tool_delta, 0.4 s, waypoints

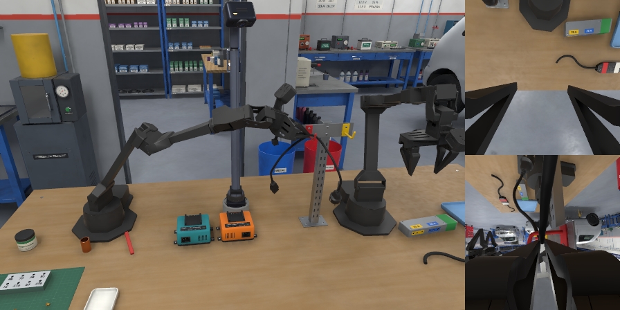R 219 327 880, 88 36 30, -32 -1 95, 5. L 496 374 728, 5 100 0, 99 -5 9, 66. Camera 695, 0 41 91, 100 0 0

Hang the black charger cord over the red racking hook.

R505501502500502500495 L500500500
